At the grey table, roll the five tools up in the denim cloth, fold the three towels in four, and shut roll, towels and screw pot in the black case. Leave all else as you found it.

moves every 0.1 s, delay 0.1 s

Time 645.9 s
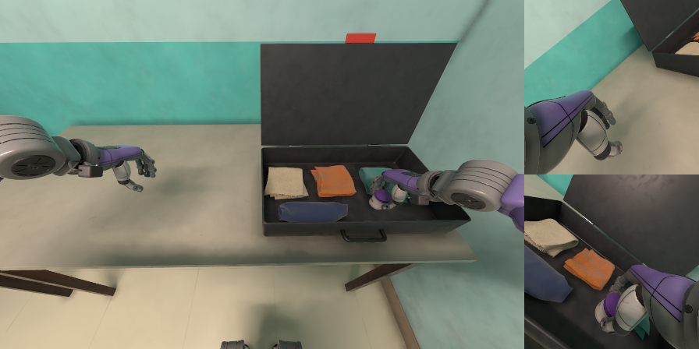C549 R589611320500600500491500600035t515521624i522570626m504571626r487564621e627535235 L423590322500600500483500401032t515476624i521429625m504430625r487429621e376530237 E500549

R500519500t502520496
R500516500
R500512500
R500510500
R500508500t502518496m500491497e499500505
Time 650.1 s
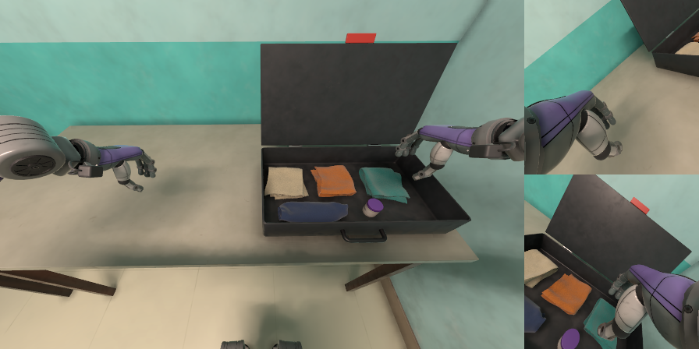C549 R592575325500599513494487599057t515511624i521582625m504583625r487582621e628530228 L423590322500600500483500401032t515476624i521429625m504430625r487429621e376530237 E500549

R506471505
R502491502501501500500
hold
hold
hold
hold
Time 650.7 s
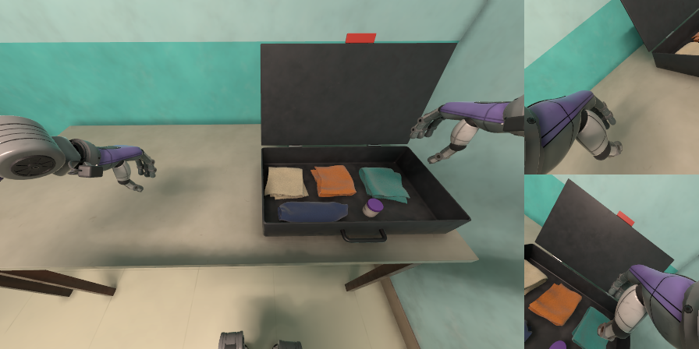C549 R594565327499599517497483598057t515511624i521582625m504583625r487582621e628529227 L423590322500600500483500401032t515476624i521429625m504430625r487429621e376530237 E500549

R500500500 B500502500
B502506500
B504513500
B505520500
B506525500
B508529500
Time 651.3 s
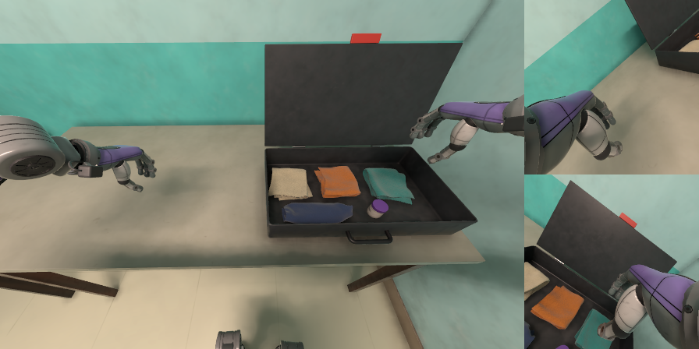C549 R594565327499599517497483598057t515511624i521582625m504583625r487582621e627529227 L423590322500600500483500401032t515476624i521429625m504430625r487429621e375530237 E500549

B509532500
B509534500
B509533501
B508532501
B507528500
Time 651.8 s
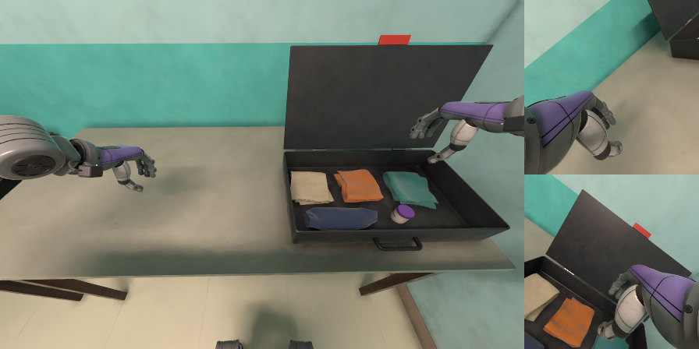C549 R594565327499599517497483598057t515511624i521582625m504583625r487582621e628529227 L423590322500600500483500401032t515476624i521429625m504430625r487429621e376530237 E500549

B506524500
B505518500
B503512500
B502506500
hold
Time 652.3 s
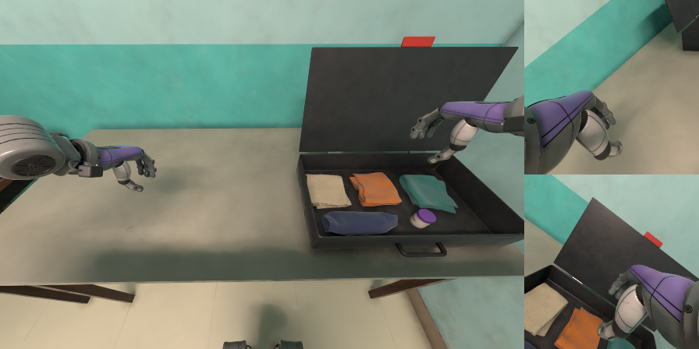C549 R594565327499599517497483598057t515511624i521582625m504583625r487582621e628529226 L423590322500600500483500401032t515476624i521429625m504430625r487429621e376530237 E500549

hold
hold
hold
hold
R501480510501500500500t500504500i500496500m500496500r500497500
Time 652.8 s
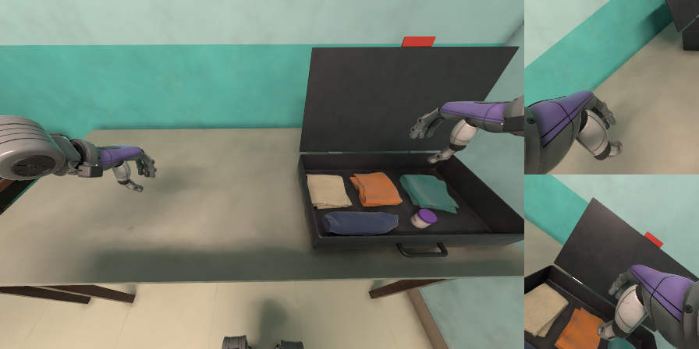C549 R594565327499599517497483598057t515511624i521582625m504583625r487582621e628529227 L423590322500600500483500401032t515476624i521429625m504430625r487429621e376530237 E500549

R504461520503501500500t500507500i499497500m500498500
R504456525503501500500t500503500m500498500r500498500
R503458526503501500500t500504500i500498500m500498500r500499500
R503461526503501500500t501510499i500494500m500496500r500499500
R504463526504501499500t500499500i500499500m500499500
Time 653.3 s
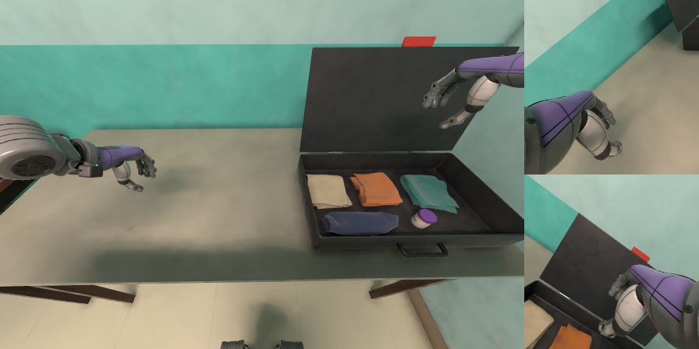C549 R596547337499598521498479598049t515516624i521579625m504580625r487580622e627528237 L423590322500600500483500401032t515476624i521429625m504430625r487429621e376530237 E500549

R504468526504501499500t500497500i500501500
R504470528504501500500
R505474529503501500500e491489526
R505478530503501499500e489488525
R505480530e487491526
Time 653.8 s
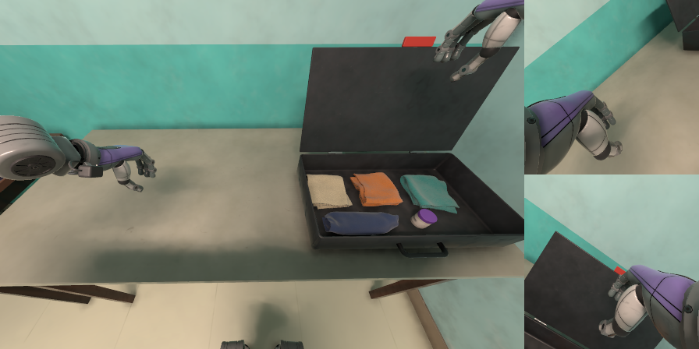C549 R598530352499596526499474596047t515516624i521578625m504579625r487579622e622524253 L423590322500600500483500401032t515476624i521429625m504430625r487429621e376530237 E500549

R505482533502500500500
R505484534502500500500
R505486533
R504489532502500499500
R504493529503501499500
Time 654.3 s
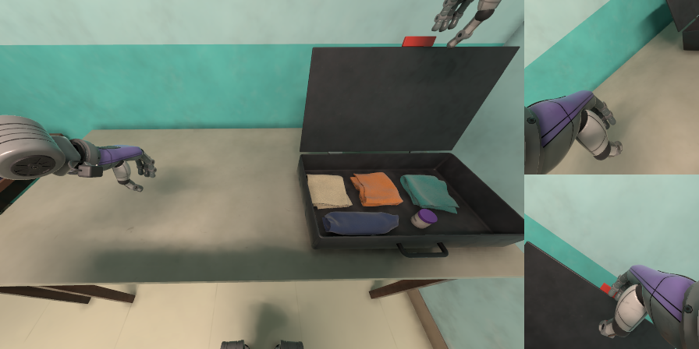C549 R601520369499596529499471596048t515516624i521578625m504579625r487579622e612518269 L423590322500600500483500401032t515476624i521429625m504430625r487429621e376530237 E500549

R504497525
R503500524501500500500
R502502522
R501504520
R501507518
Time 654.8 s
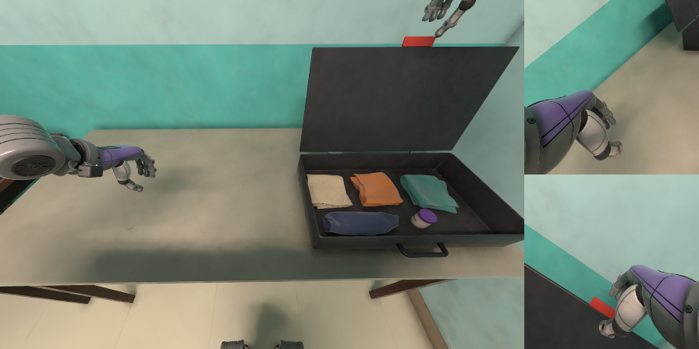C549 R602519383499595530499470595048t515516624i521578625m504579625r487579622e601515280 L423590322500600500483500401032t515476624i521429625m504430625r487429621e376530237 E500549

R501509515
R501506509
hold
hold
hold
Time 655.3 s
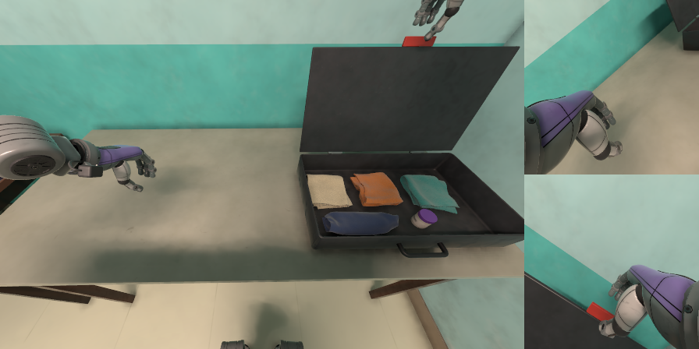C549 R603522390500595531499469595048t515516624i521578625m504579625r487579622e595514285 L423590322500600500483500401032t515476624i521429625m504430625r487429621e376530237 E500549

hold
hold
hold
R501500500
hold
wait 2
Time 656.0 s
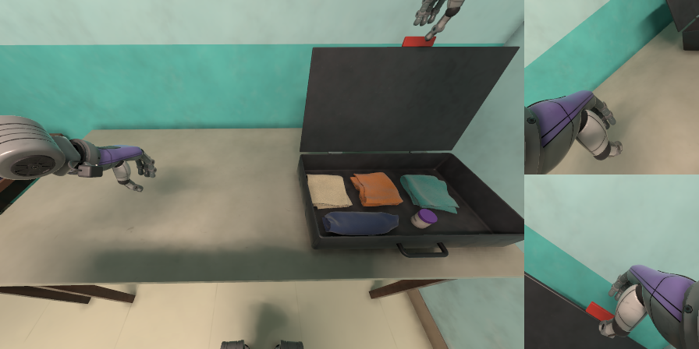C549 R603522390500595531499469595048t515516624i521578625m504579625r487579622e595514285 L423590322500600500483500401032t515476624i521429625m504430625r487429621e376530237 E500549

R500505500t500505500i500495500m500495500r500495500
R500511500
R500515501i500495500m500495500r500495500
R500515501t500503500i500498500m500499500
R500513501t500509498i500495499m500497499
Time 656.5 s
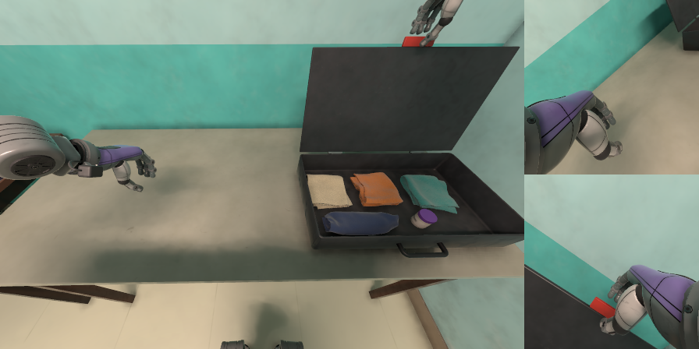C549 R603526390500595531499469595038t515520624i521573625m504573625r487574622e597516284 L423590322500600500483500401032t515476624i521429625m504430625r487429621e376530237 E500549

R500512500t500501500i500499500m500499500
R500508500
hold
Ri500501500
hold
Rt500502500i500498500m500497500r500497500
Rt500505500i500496500m500495500r500495500
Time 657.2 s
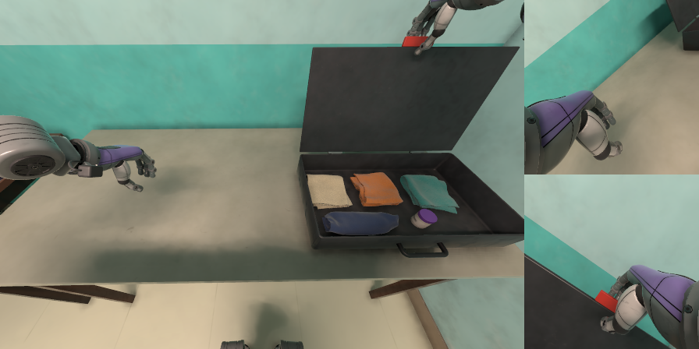C549 R603531390500595531499469595035t515522624i521572625m504572625r487573622e599520284 L423590322500600500483500401032t515476624i521429625m504430625r487429621e376530237 E500549

Ri500496500m500495500r500495500
Rt500504500i500495500m500495500r500495500
Rt500504500i500496500m500495500r500495500
Rt500504500i500496500m500495500r500495500
Rt500504500i500495500m500495500r500495500
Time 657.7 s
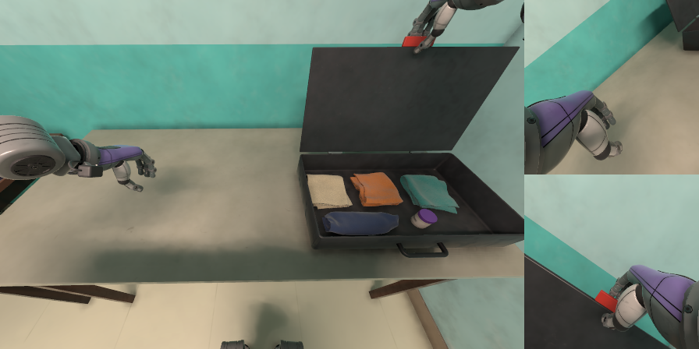C549 R603531390500595531499469595021t515528624i521565625m504564625r487565622e599520284 L423590322500600500483500401032t515476624i521429625m504430625r487429621e376530237 E500549

Rt500504500m500495500r500495500
Rt500504500i500495500m500495500r500495500
Rt500504500i500495500m500494500r500497500
Rt500504500i500495500m500494500r500500499
Rt500499500i500495500m500499499
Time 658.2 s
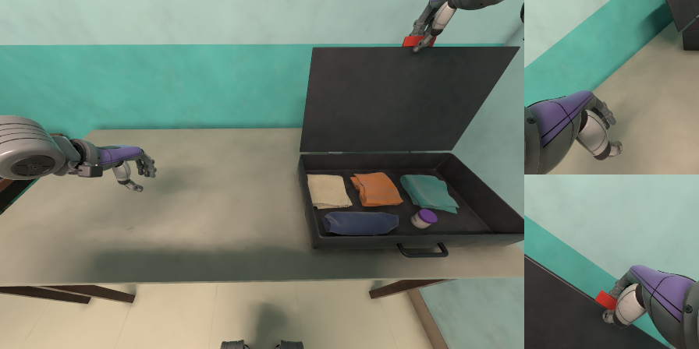C549 R603531390500595531499469595010t515533625i521558626m504557626r487560622e599520284 L423590322500600500483500401032t515476624i521429625m504430625r487429621e376530237 E500549

Rt500504499i500498499m500498499r500499500
Rt501510497i500496498m501497498r500499500
Rt501516495i500493497m501496498
Rr501498499
Rm500495498
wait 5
R500498496501500500500
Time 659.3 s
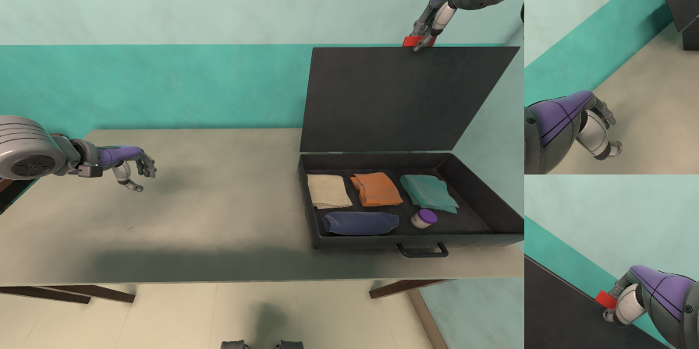C549 R603531390500595531499469595006t516535624i522557625m504556626r488560621e599519284 L423590322500600500483500401032t515476624i521429625m504430625r487429621e376530237 E500549

R500497492502500500500e513501489
R500497488
R500496485503500500500
R499496482503500500500
R499496481503500500500
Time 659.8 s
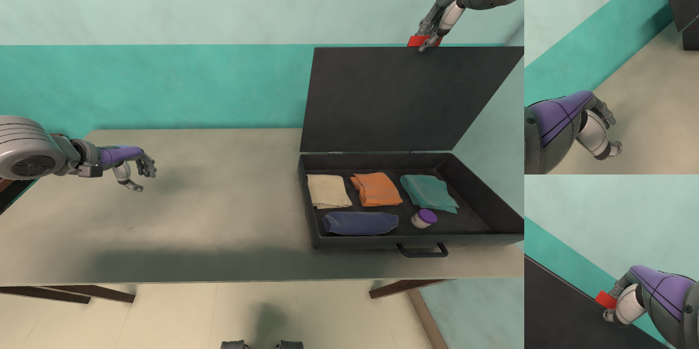C549 R603529384500594534499466594006t515535624i521556625m504556626r488559621e605521278 L423590322500600500483500401032t515476624i521429625m504430625r487429621e376530237 E500549

R499496480503500500500
R500497478503500500500
R500497476504500501500
R500498475504500501500t502513496i499494498m500494498
R500499474504500500500
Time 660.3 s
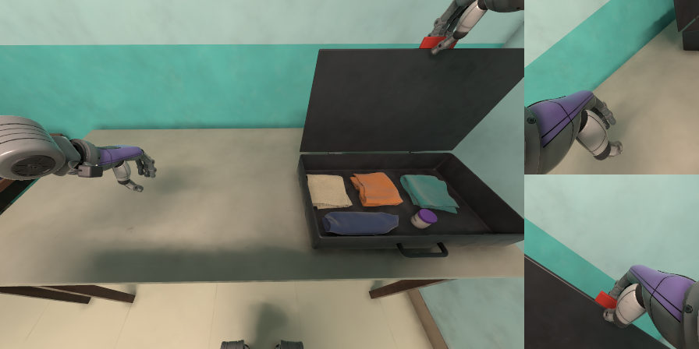C549 R603528373500592540500460592005t515536624i521556625m504556626r488559621e615524266 L423590322500600500483500401032t515476624i521429625m504430625r487429621e376530237 E500549

R499499473503500500500
R499500473503500500500
R499501474504499500500
R499502474504499501500
R499503474503500501500
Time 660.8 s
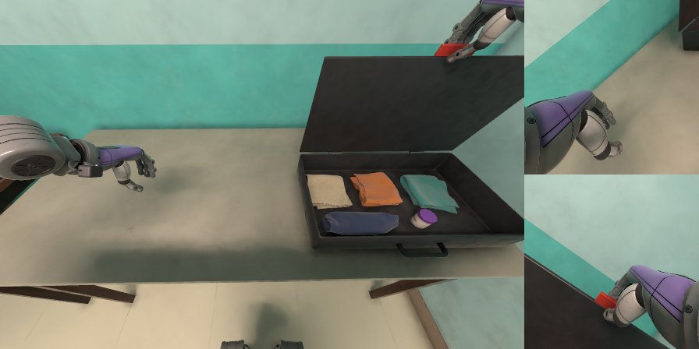C549 R603528358501588547499453588004t515536624i521555625m504555626r488558621e623527250 L423590322500600500483500401032t515476624i521429625m504430625r487429621e376530237 E500549

R499503475503500500500t503514496i500493498m501494497
R499504474504500500500
R499505474504500500500
R499506474504500500500
R499507476503499501500
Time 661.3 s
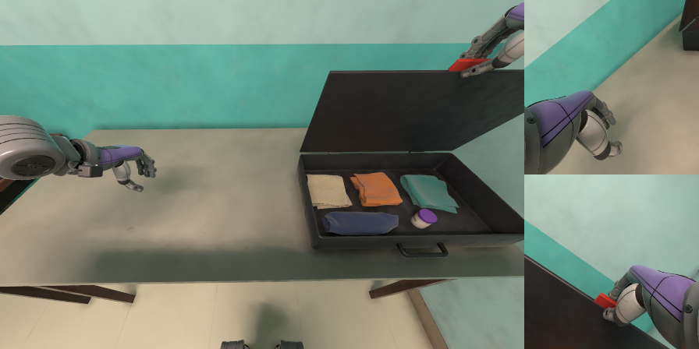C549 R603531345501585553500447585004t516536624i521555625m504555626r488558621e627528233 L423590322500600500483500401032t515476624i521429625m504430625r487429621e376530237 E500549

R499508476503499500500
R499509475504500500500e500500468
R498509476504500500500
R498510476504500501500
R499511476503500500500
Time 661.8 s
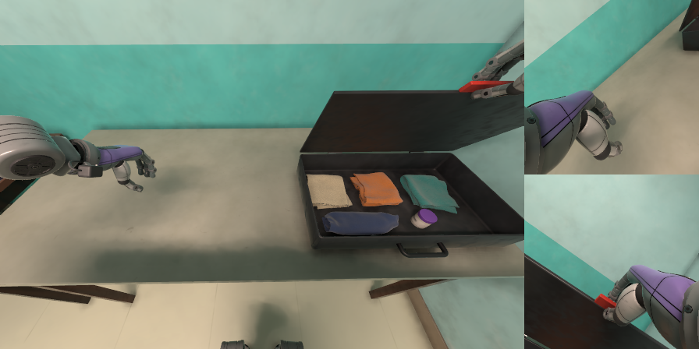C549 R603536332500581559500441581004t515536624i521555625m504555626r488558621e627527216 L423590322500600500483500401032t515476624i521429625m504430625r487429621e376530237 E500549

R499512477503500500500
R498512478504500500500
R498514477504500500500
R498513479503499500500
R499508487502499500500
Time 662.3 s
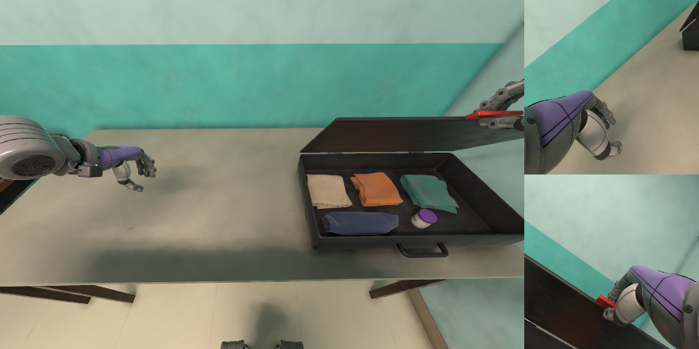C549 R603543320501576565500435576004t515536624i521554625m504555626r488558621e624527200 L423590322500600500483500401032t515476624i521429625m504430625r487429621e376530237 E500549

hold
hold
hold
hold
Re500494500
Re499484501
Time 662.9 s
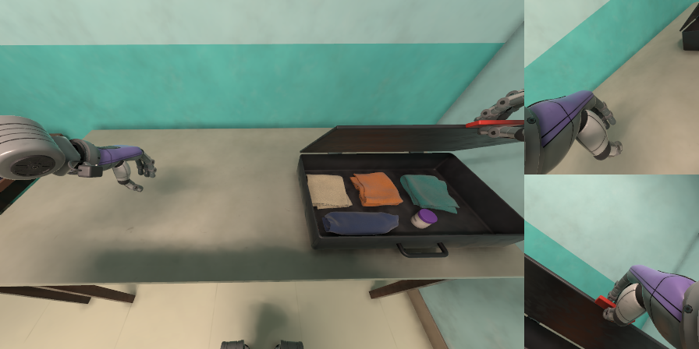C549 R603545318500575566499434575004t515536624i521554625m504555626r488558621e622528196 L423590322500600500483500401032t515476624i521429625m504430625r487429621e376530237 E500549

Re499481499
Re498480501
Re498479501
Rt504515495i499495498e498481501
Re498483501
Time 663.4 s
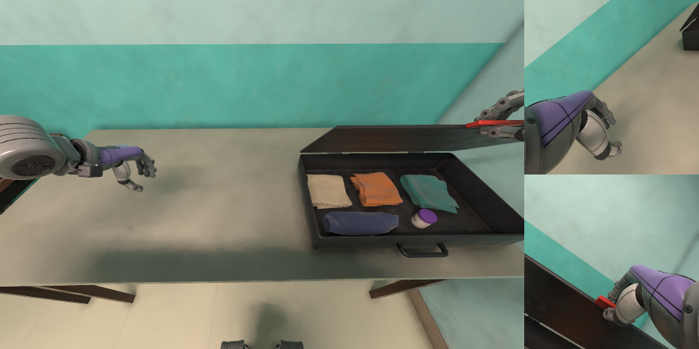C549 R603545318500576565499435576004t515536624i521554625m504555626r488558621e622519196 L423590322500600500483500401032t515476624i521429625m504430625r487429621e376530237 E500549

Re497483502
Re497483502
Re497483503
R499498500e497485502
Re496484503
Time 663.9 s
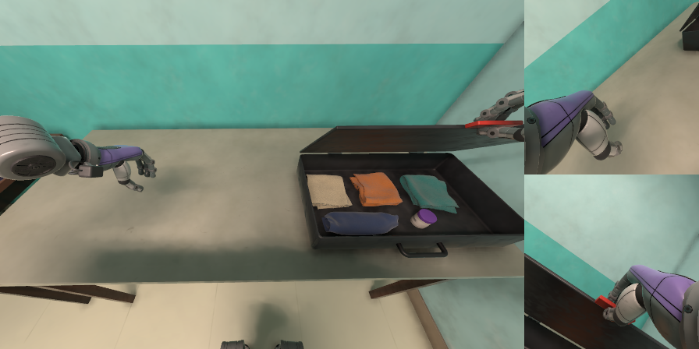C549 R603545318500576565499435576003t515536624i521555625m504555626r488558621e620510197 L423590322500600500483500401032t515476624i521429625m504430625r487429621e376530237 E500549

Re496484504
Re496484504
Re495484505
Re495484505
Re494483506
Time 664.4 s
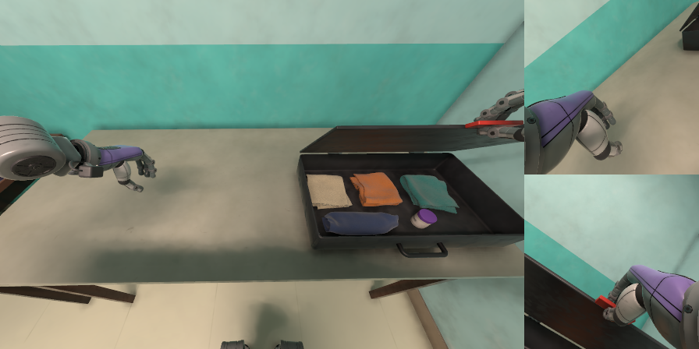C549 R603545318500576565499435576003t515536624i521555625m504555626r488558621e618502199 L423590322500600500483500401032t515476624i521429625m504430625r487429621e376530237 E500549

Re494482507
Re493481507
R499499499e493482507
R499503494502501500500e496494499
R499508488503501500500e500507491
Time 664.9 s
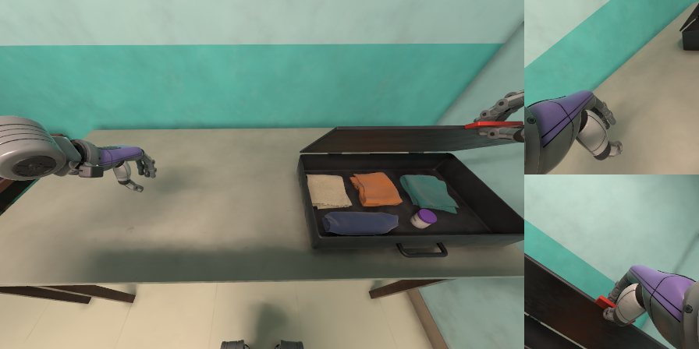C549 R603546317500576565499435576003t515536624i521555625m504555626r488558621e615493202 L423591322500600500483500401032t515476624i521429625m504430625r487429621e376530237 E500549

R500511485504500500500e502514486
R500513484504500500500
R499514483503500500500
R499514484503500500500
R499515485504500500500
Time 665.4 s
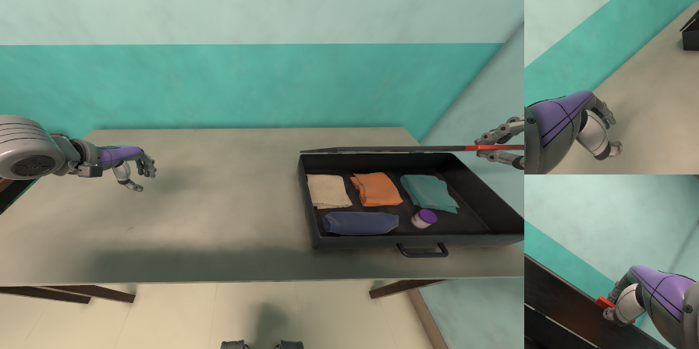C549 R603553309500572570500430572004t516536624i521555625m504555626r488558621e615498195 L423590322500600500483500401032t515476624i521429625m504430625r487429621e376530237 E500549

R499515485504500500500
R499516485503500500500
R499516486503500500500
R499516486504500500500
R499517487504500500500
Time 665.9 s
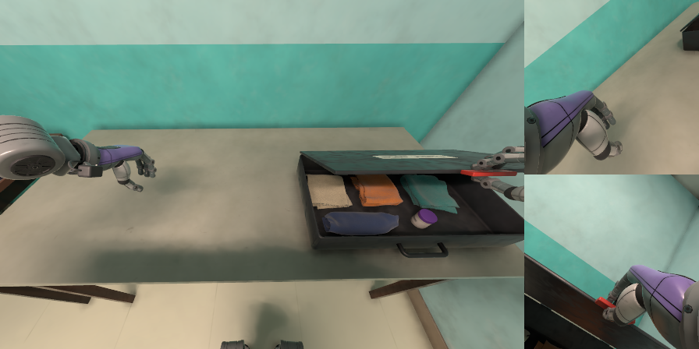C549 R603562302500567574500426567004t516536625i520555625m504555626r488558621e616505191 L423590322500600500483500401032t515476624i521429625m504430625r487429621e376530237 E500549

R499518487503500500500
R499518487503500500500
R499518488503500500500
R499519489503500500500
R499519489503500500500e507506514
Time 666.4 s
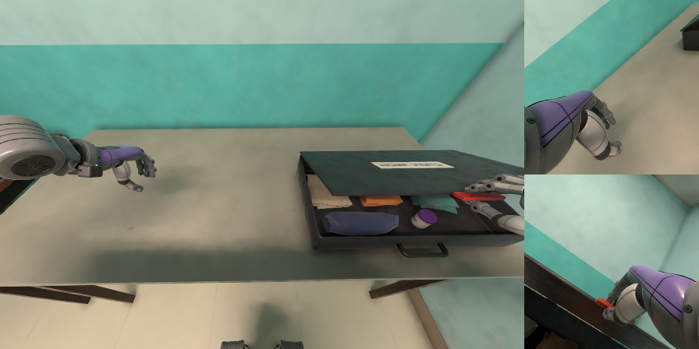C549 R603572296500562578500422562004t516536625i521555625m504555626r488558621e618510191 L423590322500600500483500401032t515476624i521429625m504430625r487429621e376530237 E500549

R499519489504500500500e508506516
R499520490503500500500
R499520491503500499500
R498520491503500499500
R499521491503500500500
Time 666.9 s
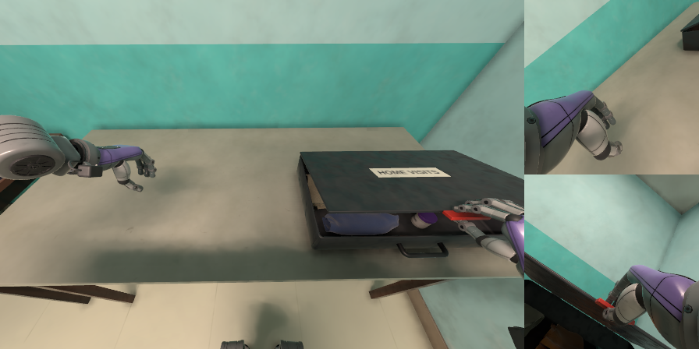C549 R603583292500557582500418557004t516536625i521555625m504555626r488558621e622515199 L423590322500600500483500401032t515476624i521429625m504430625r487429621e376530237 E500549

R499521492503500500500
R498521493503500500500t502515494
R499519494503499500500
R499516495502499500500e505511521
R498514495501500499500
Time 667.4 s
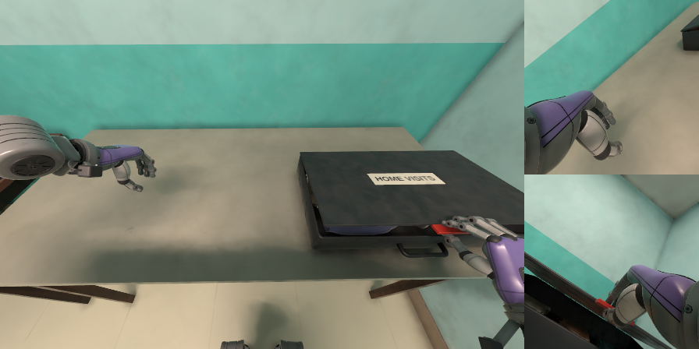C549 R603593289499552586500414552005t516535624i520555625m504556626r488558621e626524209 L423590322500600500483500401032t515476624i521429625m504430625r487429621e376530237 E500549

R498511496
R499506497500500500500
R499502497
hold
hold
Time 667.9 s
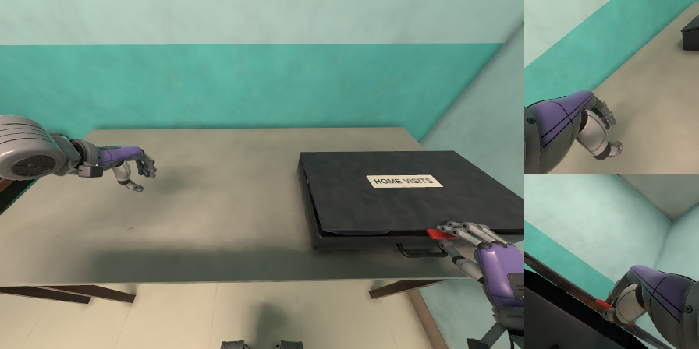C549 R603597288500550586500414550006t516535624i520555625m504556626r488558621e627528215 L423590322500600500483500401032t515476624i521429625m504430625r487429621e376530237 E500549

R499502497501500500500t500508498i500497499m500497499
R499505497502500500500t499500500i500499500m500499500
R499506497t500499500i500501500m500501500r500501500
R499506498t500499500i500502500m500502500r500502500
R500507499t501499500i500503500m500503500r500503500
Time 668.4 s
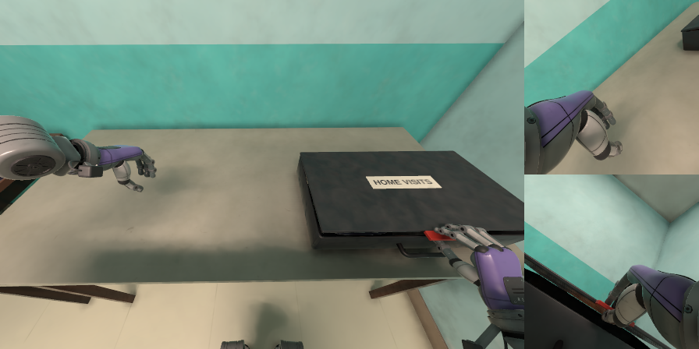C549 R603599288500549587500413549009t516532625i521556625m504557626r488558621e627530217 L423590322500600500483500401032t515476624i521429625m504430625r487429621e376530237 E500549

R500508500t501499499i500503500m500503500r500504500
R500508500r500501500
R500507500r500499500
R500506500i500501500m500501500
R500505500
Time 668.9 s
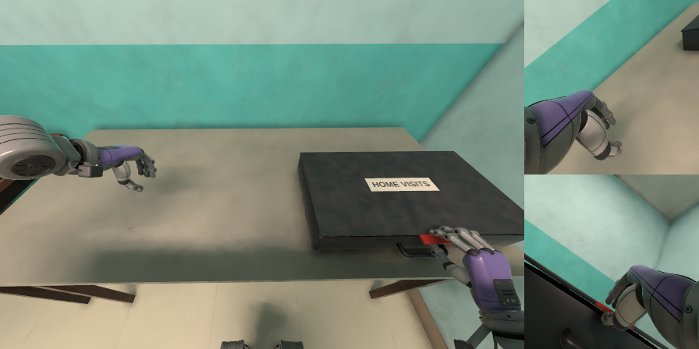C549 R603603288500549587500413549016t516528625i521559625m504560626r488561621e628533221 L423590322500600500483500401032t515476624i521429625m504430625r487429621e376530237 E500549

R500505500
R500505499t501503499
R500504499
R500503500t501503499
R500503500
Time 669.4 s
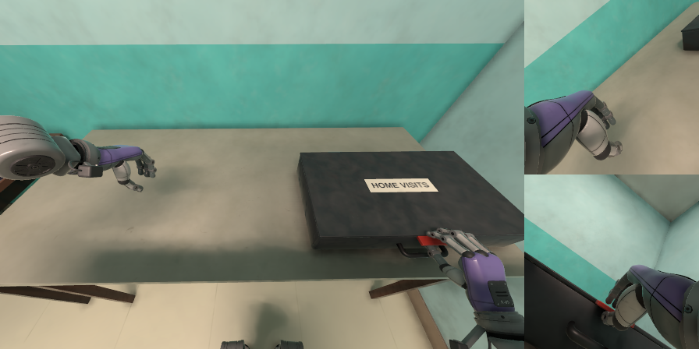C549 R603605288500549587500413549015t517530624i521560625m504561626r488560621e628536223 L423590322500600500483500401032t515476624i521429625m504430625r487429621e376530237 E500549

Rt500501500
R500501500t499501501i500501500m500502500r500501500
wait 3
R500501500t499500500m500499499r500501501
R500502500
R500502500
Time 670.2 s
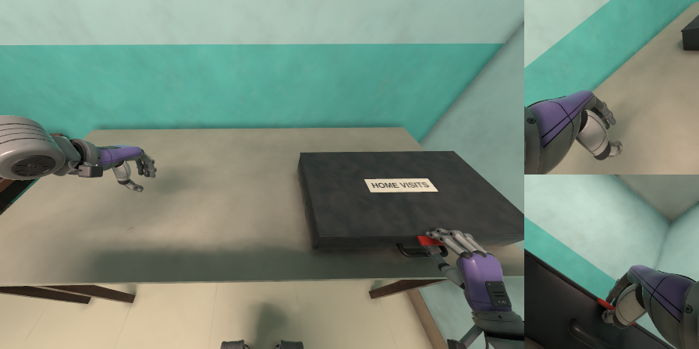C549 R603606288500549587500413549014t516532625i521561625m504562626r488561621e627536224 L423590322500600500483500401032t515476624i521429625m504430625r487429621e376530237 E500549

R500503500
hold
R500502500500500500500
Ri501498500
Rm500498500
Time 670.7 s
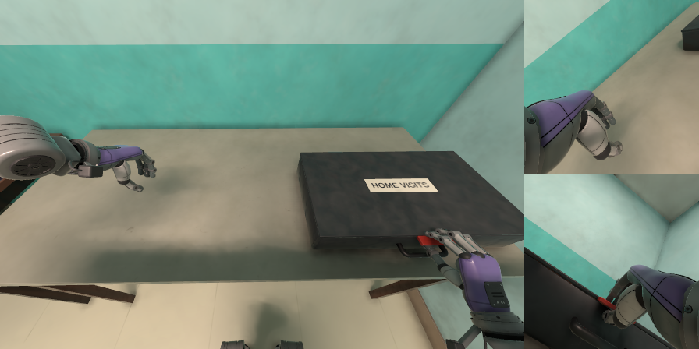C549 R603607288500548588500412548015t515532624i521563626m504563626r488562622e627537225 L423590322500600500483500401032t515476624i521429625m504430625r487429621e376530237 E500549

R500502501
Rm500497499
R500501501t500497500i499500499m500500499r499502500
R500498499t500492500i499506499m500506499r499508500
R500495496i499507499m500507499
R500494490m500506500
R501496483m500502500
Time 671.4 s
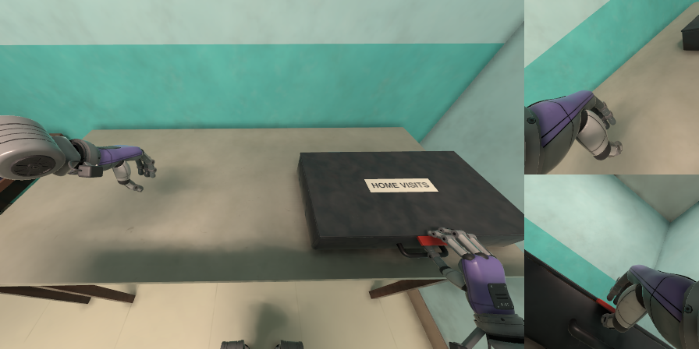C549 R603606286500549587500413549028t515525625i521568625m504569625r487569622e627536223 L423590322500600500483500401032t515476624i521429625m504430625r487429621e376530237 E500549

R502496477
R502493475499500500500
R504484475496500500500e500476487 Le499500500
R505477479495500500500
R504483488
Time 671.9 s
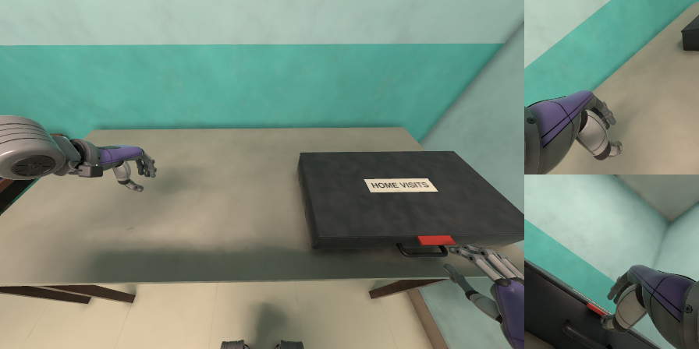C549 R605600274500552585500415552030t515524624i520570625m504570625r487570622e627530218 L423590322500600500483500401032t515476624i521429625m504430625r487429621e376531237 E500549

hold
hold
hold
R502485500496500500500t500497500i501503501m500503501r500503500 Lt500504500i500496500m500496500r500496500
R504468499491500500500t500491500i501508501m500509501r500509500 Lt500510500i500491500m500490500r500490500
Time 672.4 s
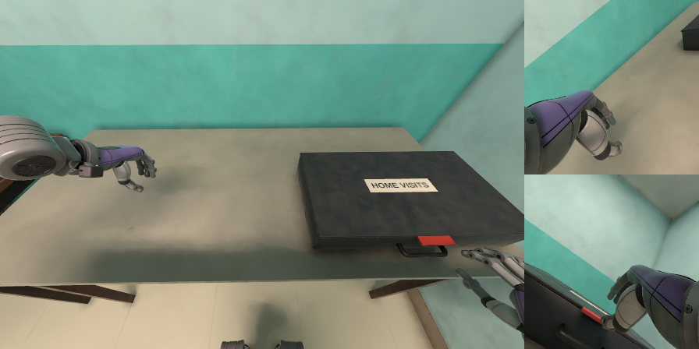C549 R605597272500554584500416554030t515524624i521570625m504570625r487570622e627523215 L423591322500600500483500401032t515476624i521429625m504430625r487429621e376531237 E500549

R504459499489500500500t500486500i500513500m500514500r501512500 Lt500515500i500486500m500486500r500487500
R502459500489499500500t500483500i500516500m500516500r500517500 Lt500517500i500483500m500483500r500485500
R501474501493499500500t500483500i500517500m500516500r500516500 Lt500516500i500485500m500485500r500485500
Rm500511500r500512500
hold
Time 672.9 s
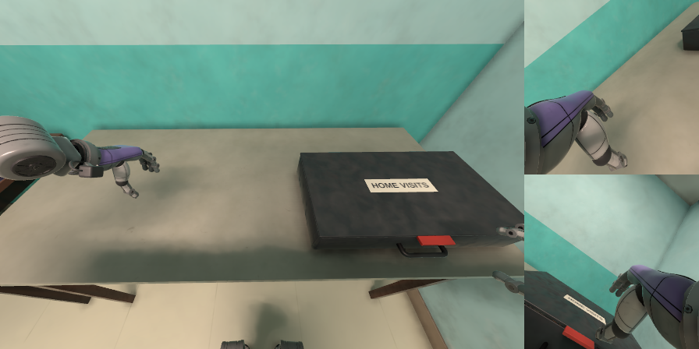C549 R607580272500567574500426567073t515503625i521591626m504591626r487591622e618496205 L423591322500600500483500401075t515498624i521408625m504408625r487408622e376531237 E500549

hold
hold
hold
hold
R500500500
